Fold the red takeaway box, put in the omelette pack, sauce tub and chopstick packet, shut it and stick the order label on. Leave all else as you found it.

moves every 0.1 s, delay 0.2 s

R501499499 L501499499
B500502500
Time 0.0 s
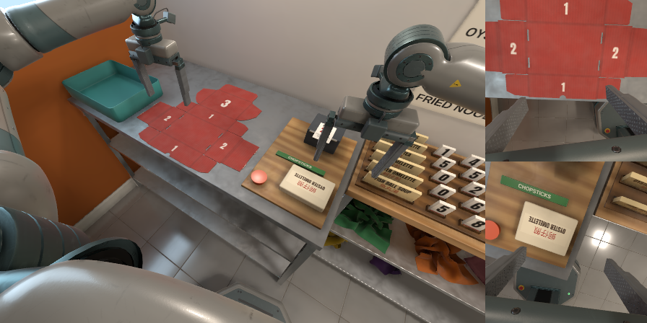C550 R563602331500600500592500462128e635549287 L440598396500600500593500462128e376542341 E522551

B499508498
L500499498 B498516496
R498499499 B497525495
B496532494
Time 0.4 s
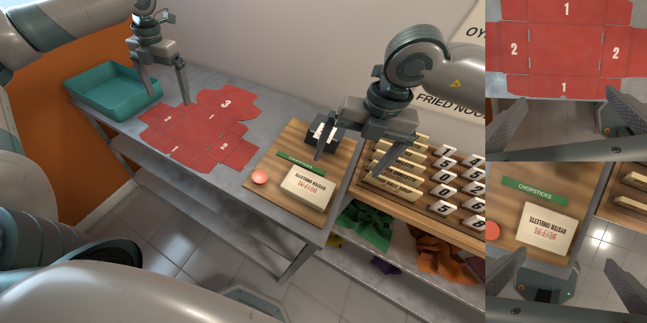C550 R563602331500600500592500462128e634549288 L440597396500600500593500462128e375542341 E522551

B496539492
B495546490
B494552489
B494557488
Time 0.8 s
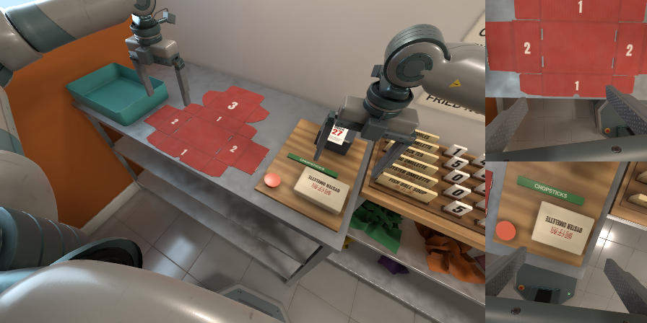C550 R563602331500600500592500462128e636549287 L440598396500600500593500462128e377542340 E522551

B494561487
B493565486
B493567486
B493569485
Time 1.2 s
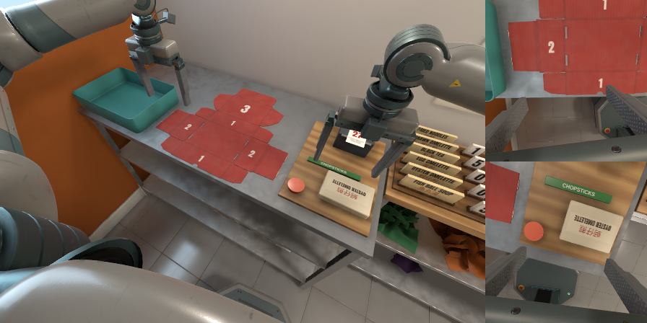C550 R563602331500600500592500462128e637549287 L440598396500600500593500462128e378542339 E522551

B493569485
B493569485
B493567486
L501498499 B493565486
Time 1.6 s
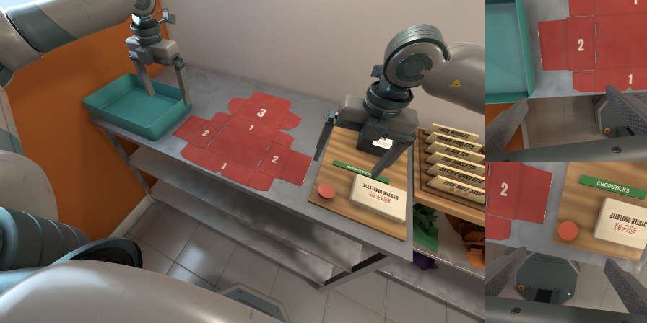C550 R563602331500600500592500462128e638549287 L440598396500600500593500462128e379542339 E522551

B493562487
B494558488
B494553489
B495547490
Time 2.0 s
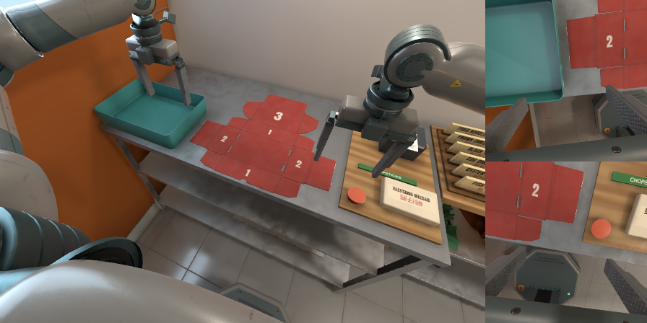C550 R564602331500600500592500462128e638549287 L440598396500600500593500462128e379542339 E522551

B495541491
B496533493
B497526495
B498518496
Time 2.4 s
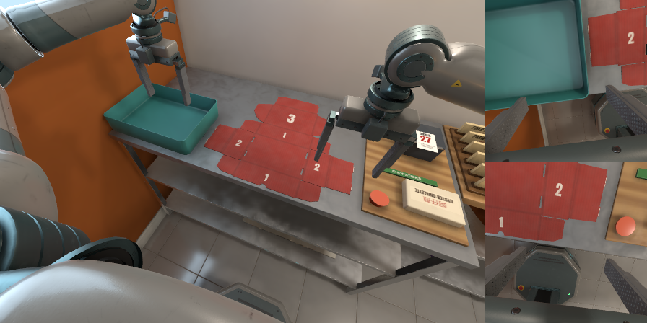C550 R564602331500600500592500462128e637549287 L440598396500600500593500462128e378541340 E522551

B499510497
hold
hold
hold
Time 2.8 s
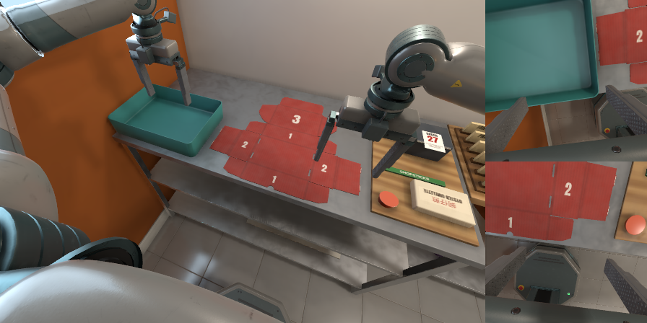C550 R564602331500600500592499462128e636549287 L440598396500600500593500462128e377541341 E522551

hold
hold
hold
hold
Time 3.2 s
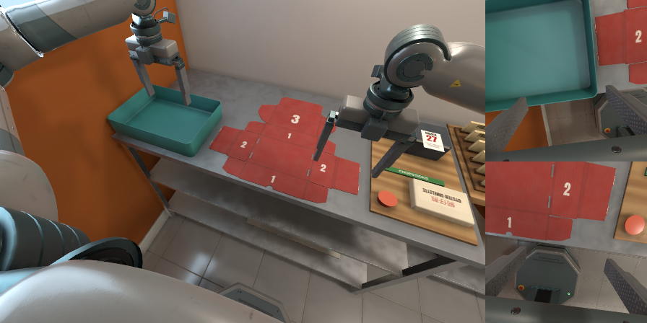C550 R563602331500600500592500462128e634549287 L440598396500600500593500462128e376541341 E522551

hold
E499500
E484497
E456492
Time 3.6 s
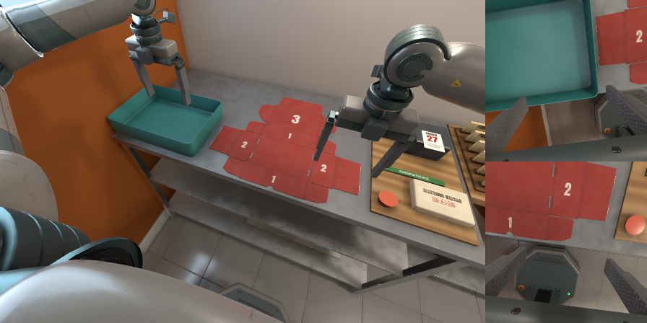C550 R563602331500600500592500462128e634549287 L440598396500600500593500462128e376542341 E522551

E424487
E404483
E403483
E425486
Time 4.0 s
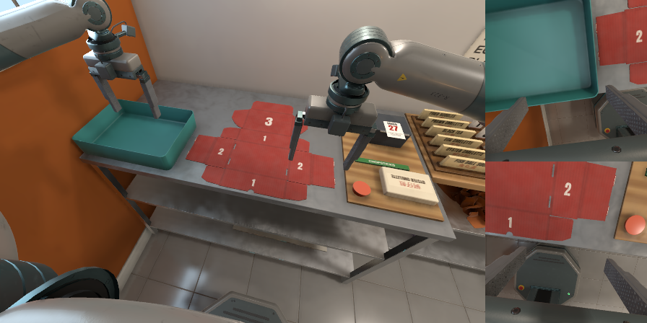C548 R543603341500600500598500481128e621550312 L409598381500600500598500481128e357542314 E511549

hold
hold
hold
hold
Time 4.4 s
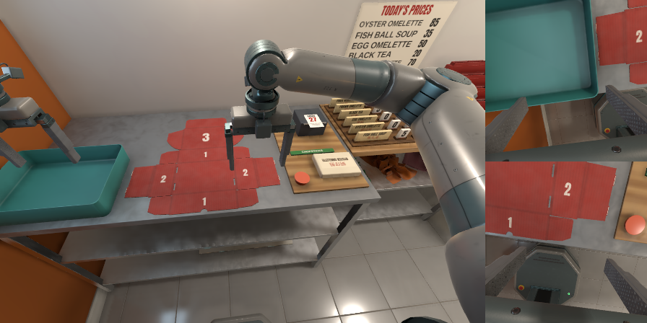C545 R508604349500600500599500511128e592551345 L369599346500600500599500511128e339543267 E493546

hold
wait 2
R501507515500500500460 L513510513500500500460
R501515531500500500460 L525521527500500500460
R501522543500500500460 L535530539500500500460
